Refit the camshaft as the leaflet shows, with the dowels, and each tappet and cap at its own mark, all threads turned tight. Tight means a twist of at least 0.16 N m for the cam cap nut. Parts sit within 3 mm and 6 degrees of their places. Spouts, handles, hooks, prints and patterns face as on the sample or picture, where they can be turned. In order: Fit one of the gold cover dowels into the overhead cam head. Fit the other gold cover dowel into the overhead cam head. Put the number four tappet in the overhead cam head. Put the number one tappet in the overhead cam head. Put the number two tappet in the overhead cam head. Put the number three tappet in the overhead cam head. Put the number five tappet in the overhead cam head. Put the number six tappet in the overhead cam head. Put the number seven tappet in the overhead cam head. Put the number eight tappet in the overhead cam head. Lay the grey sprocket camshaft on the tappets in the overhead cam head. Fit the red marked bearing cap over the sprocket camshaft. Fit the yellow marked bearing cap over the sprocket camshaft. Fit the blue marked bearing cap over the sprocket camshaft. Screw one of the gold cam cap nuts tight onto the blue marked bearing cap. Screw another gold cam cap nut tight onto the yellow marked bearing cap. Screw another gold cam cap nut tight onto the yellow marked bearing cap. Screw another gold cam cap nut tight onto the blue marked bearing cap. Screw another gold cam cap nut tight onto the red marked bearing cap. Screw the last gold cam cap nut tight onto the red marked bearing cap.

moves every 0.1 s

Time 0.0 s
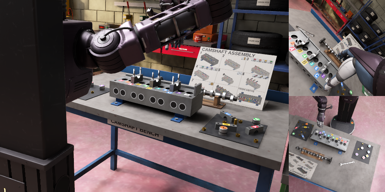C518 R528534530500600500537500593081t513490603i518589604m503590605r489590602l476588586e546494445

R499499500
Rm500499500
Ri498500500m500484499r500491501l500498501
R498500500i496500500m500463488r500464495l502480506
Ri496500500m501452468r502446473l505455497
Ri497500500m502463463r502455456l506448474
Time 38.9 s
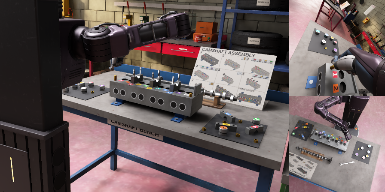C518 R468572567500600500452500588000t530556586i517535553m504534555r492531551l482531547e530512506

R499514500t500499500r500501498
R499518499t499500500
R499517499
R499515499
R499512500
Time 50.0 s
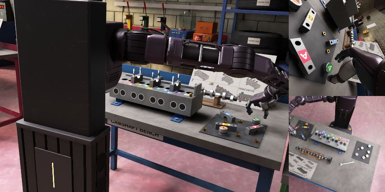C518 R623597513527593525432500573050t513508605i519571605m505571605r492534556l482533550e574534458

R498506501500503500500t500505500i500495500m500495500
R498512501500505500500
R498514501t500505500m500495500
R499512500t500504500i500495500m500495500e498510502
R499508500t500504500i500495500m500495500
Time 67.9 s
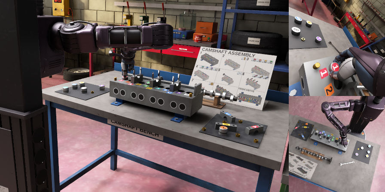C518 R479581580501600501492499600024t512520604i520556605m505557605r491535547l482535543e514522500

Rt500499500i500501500m500501500r500499500
Rt500497500i499503500m500503500r500499500
R499498500t500496500i499505500m500504500
R499496500t501488500i499514500m500513500r500500503l500499503
R499491500t501490500i500512500m500511500r500499503
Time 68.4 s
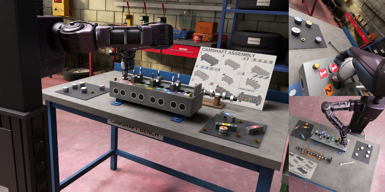C518 R479580580501600501492499600036t512514605i519563606m505563605r491535548l482535543e514522500

R498486500t500493500i500508500r500499506l501498505
R499478500500501500500t500499500l500500503
R500470499500502499500
R504459495500506498500r500500502l500500501
R511452489500511498500r500500502l500500501
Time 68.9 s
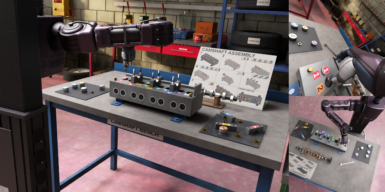C518 R480566578503600502498498600050t513508605i519571606m505571605r491533554l482534548e514519497

R524455477499518497500
R537466465499523496500l500500501
R546481457498525495500
R547493457498525495500m501500500
R535500469498518497500
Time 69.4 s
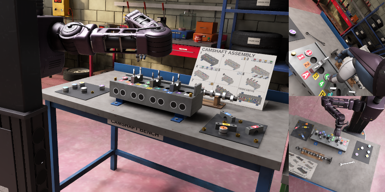C518 R500554560509600498535499594050t513508605i519571606m505571605r491534555l481534549e512524480

R520502483499511498500
R510502492499505498500e498505492
R507502494499504498500
R507501494499504499500
R507501493499504499500e498501493
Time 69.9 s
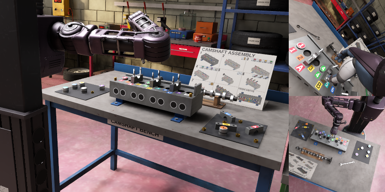C518 R505554556510599496543499590050t513508605i519571606m506571605r491534555l481534549e510528474

R507502493499504499500
R506502494499504499500
R506501494500504499500
R506501494500504499500
R507501494500504499500
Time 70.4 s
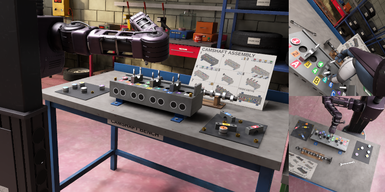C518 R509555552511599495550499587050t513508605i519571606m506571605r491534555l481534549e509527471

R507502494499504499500
R507501494499504499500
R511503490499506499500
R527506476499514498500
R542510462497522497500
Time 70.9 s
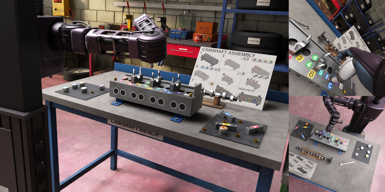C518 R518557545512599491562499578050t513508605i519571606m506571605r491534555l481534549e506527466

R550511455496525496500e479465469
R552512454496526496500e479452475
R555511453495527496500e481447484
R557510452495528496500e487461493
R553512455495526497500
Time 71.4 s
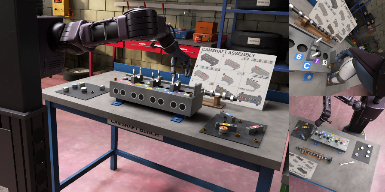C518 R541562524511597480588500548050t513508605i519571606m506571605r491534555l481534549e498510456

R553513455495526498500
R553515454495527498500
R551518455494527498500
R550523456494527499500
R548530459494526500500
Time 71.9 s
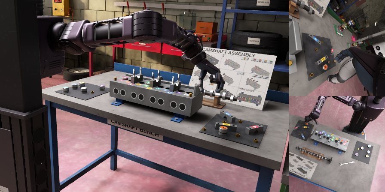C518 R569571499500595468600500500050t513508605i519571606m506571605r491534555l481534549e501512460

R542540463495524500500
R534547470495521500500
R521548482496515500500
R510545492497510500500
R502535498
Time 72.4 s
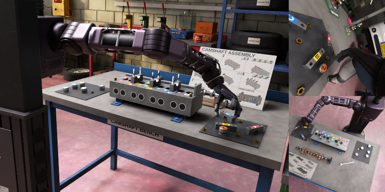C518 R581593487490593464596500473050t513508605i519571606m506571605r491534555l481534549e509525473

R499524500
R498512501500500500500
hold
hold
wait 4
R498500501
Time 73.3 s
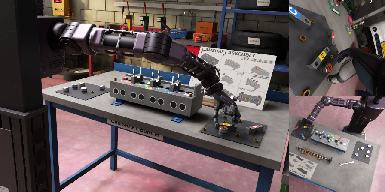C518 R581597487489593464596500472050t513508605i519571606m506571605r491534555l481534549e510528475

hold
hold
hold
R499505501t500505500i500496500m500495500l501499501
R499511501500499500500
R499514501i500496500m500495500
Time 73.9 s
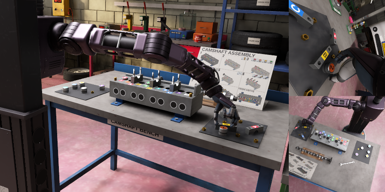C518 R581600488490593464596500473043t513512605i519568606m506567605r491533555l482533550e511529475

R499512500t500504500i500495500m500495500
R499509500t500504500i500495500m500495500
R499505500t500504500i500495500m500495500
R499502501t500504500i500494500m500495500
Rt500504500i500494500m500495500
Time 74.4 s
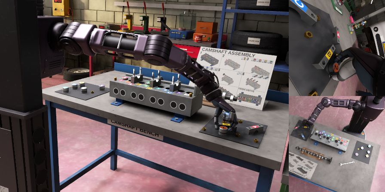C518 R581604488490593464596500473030t513517605i519560606m506560605r491533555l482533550e511531477

Rt500504500i500494500m500495500
Rt499500500i500493500m499500500
Rt500505499i500497499m500498499
Rt501516496i500494497m499494497r500501498l500500498
Rt503526492i499491496m500489496r500500497
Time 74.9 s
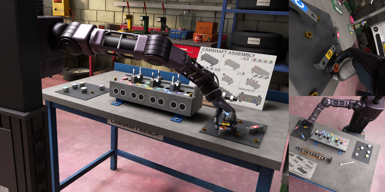C518 R581604488490593464596500473026t513518604i520557605m505558605r491534554l482533549e511531477

R499497500t502519495i499492498m500492497l501500498
R499493500t502518495i498490498m500491497r500500498l501500498
R499490500500494500500t502518495r500500498
R498489501500485500500t502519495r500500498l500500498
R497489499500477500500m499490497r500500498l500500498
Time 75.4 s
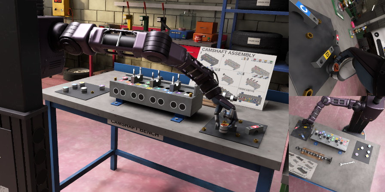C518 R581600488494593463599500486025t513519604i520557606m505557605r492533551l482533546e510528474

R497490497500473500500t502522493i499488496m499489496r500500498
R498493495500471500500t502525492i499487496m500488496r500500498l500501498
R498497494500471500500r500501498
R498501494500471500500
R498504495501471500500r500501499l500501499
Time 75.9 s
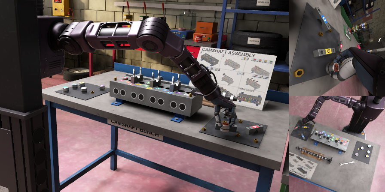C518 R581599485513593464594500535025t513519604i521556605m506557605r492534549l482534544e506518467

R498506497501473500500
R498507499500476500500
R498506500500482499500t503525492m499488495r500501499l500501499
hold
R498501501500497500500
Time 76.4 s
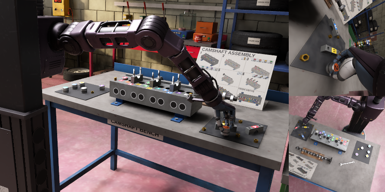C518 R581602484523593470579500561025t513519604i521556605m505557605r492535547l482535543e506516466

hold
hold
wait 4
R498500501
hold
hold
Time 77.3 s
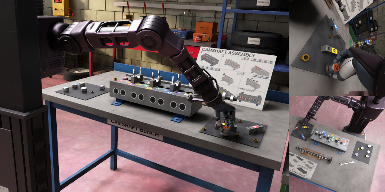C518 R581602484523593470579500561025t513519604i521556605m505557605r492535547l482535543e506516466

hold
R498502500
R498504500t504525492i497487496r499501499
R498504501
R498503501
hold
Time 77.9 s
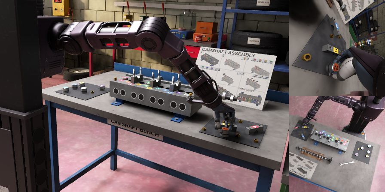C518 R581604484523593470579500561025t514519604i519556605m505556605r491536547l482536543e506518466

hold
hold
Rt501513497i499493498m500494498
Rt500499500i500499500m500499500
Rt500498500i500502500m500502500
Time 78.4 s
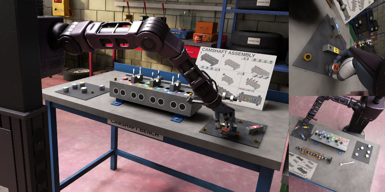C518 R581604484523593470579500561026t514518605i519557605m505557605r491536547l481536543e506518466

Rt500496500i500504500m500504500
R499498501t500491500i500511500m500511500r500500501l500500501
R499496501t499489500i500514500m500515500r501497503l500498504
R499491500t499493500i500510500m500510500r500498505l500499503
R498487500500501500500t499498500m500504500r500499503l501498504
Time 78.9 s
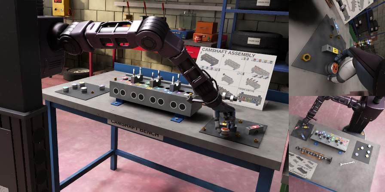C518 R581602484523593470579500561051t514507605i519570606m505571605r492534550l481534545e506517466

R499484501500510500500i501500500r500500502l500500503e497496495
R499484501500519500500r500501503l500500501e497500494
R499485502500526500500l500500501
R500487501500529500500r500501503l501500501
R501488502500530500500r500500502
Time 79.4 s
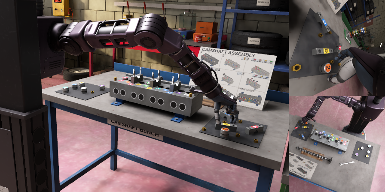C518 R581595484512593465594500533050t513508605i520571606m505571605r491535554l482534548e505515465

R502490502500530500500
R502498501500530500500r500499501l500500501
R501507500500529500500
R500512500499525500500
R500511501499520500500l500499501
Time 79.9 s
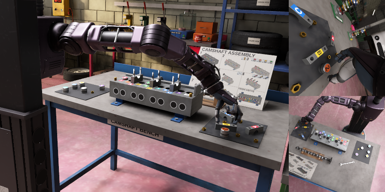C518 R581595484494593464599501484050t513508605i520570606m505571605r492534555l482534549e509524471

R500507501499512500500
hold
R499500500500501499500
hold
hold
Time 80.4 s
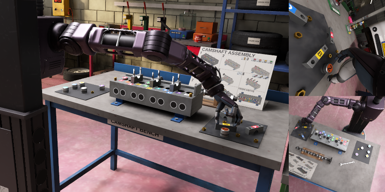C518 R582597484490593464596500473050t513508605i520570606m505571605r492534555l482533550e510527474

hold
hold
hold
R499498500
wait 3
R499506501t500505500i500495500m500495500
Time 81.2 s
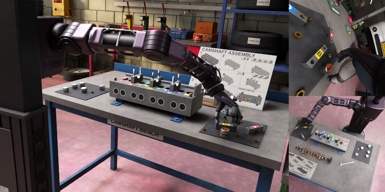C518 R582597484490593464596500473050t513508605i520570606m505571605r492534555l482533550e510527474

R498512500500501500500
R498514500m500495500
R499512500t499504500i500495500m500495500
R499509501t499504500i500494500m500495500
R499505501t500504500i500494500m500495500
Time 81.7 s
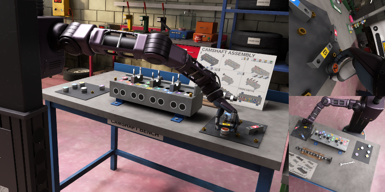C518 R581603484490593464596500472035t512515605i520562606m505562605r492534555l482533550e511530476

Rt500504500i500494500m500495500
R499500500t500505500i500494500m500495500
Rt500505500i500494500m500495500
Rt500501500i500498500m500495500
Rt501510498i499495499m500496499r500500499l501500499
Rt502520495i498491497m500493497r500500497l501500498
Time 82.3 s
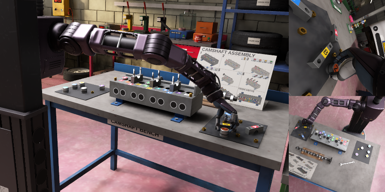C518 R581604484490593464596500472027t512517605i520556606m505557606r492534555l482533550e511530476

Rt503528491i498487496m500490495
R499497501m500489495l501500498
R499494501t502527491i498485495m500487495r500500498l501500498
R499486500r500500498
R499478500r500500498l500500498
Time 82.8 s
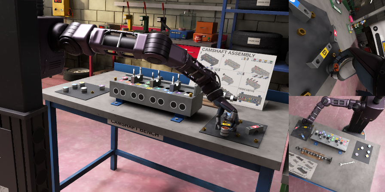C518 R581602484490593464596500472024t512519605i521556606m505557605r492534552l483533547e510529475

R499470500
R498464501t503527491r500500498l500500498
R498463501
R499469500
R499479500r500501498l500501499
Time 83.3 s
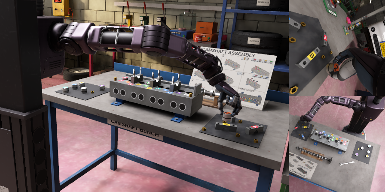C518 R581586484490593464596500472024t512519605i521556606m505557605r492533549l482533545e509522471

hold
R499497501
hold
Rt504527491r500501499l500501499
hold
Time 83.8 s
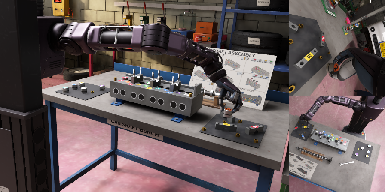C518 R581584484490593464596500472024t513519605i521556606m505557605r492535548l482534543e508522470

B497508500
B493523500
B488538500
B485548500
B483552501
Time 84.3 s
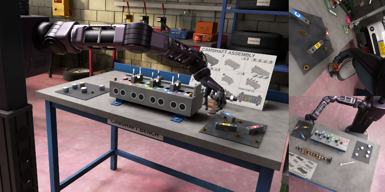C518 R564583486490593464596500473024t513519605i521556606m505557605r492535547l482535543e494521471

B484550501
B487541500
B492526500
B497510500
hold
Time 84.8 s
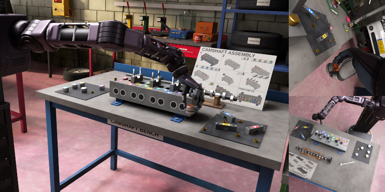C518 R548583487490593464596500473024t513519605i521556606m505557605r492535547l482535543e475522473

hold
hold
hold
hold
hold
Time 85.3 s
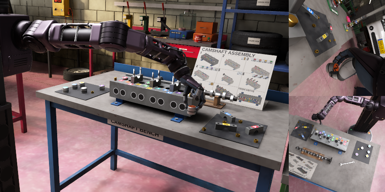C518 R548583487490593464596500473024t513519605i521556606m505557605r492535547l482535543e475521473

hold
hold
hold
R498497501
R498491502
R496483505500498500500
